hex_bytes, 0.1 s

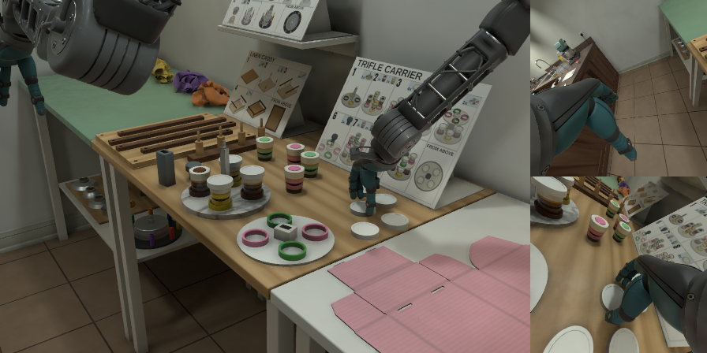R 215 526 1059, 0 100 0, -18 0 98, 64, tips 16 8 124, 24 87 125, 6 87 125, -10 40 66. L -462 269 959, 0 100 0, 87 0 -50, 96, tips 15 12 123, 21 -106 124, 4 -106 125, -13 -107 122. Base. Camera 551, 0 40 92, 100 1 0

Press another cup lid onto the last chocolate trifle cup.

7FF8018178008008006E38008008008007EF8008007EF800800800800800800800800800800000800800800800800800800800800800800800800800800
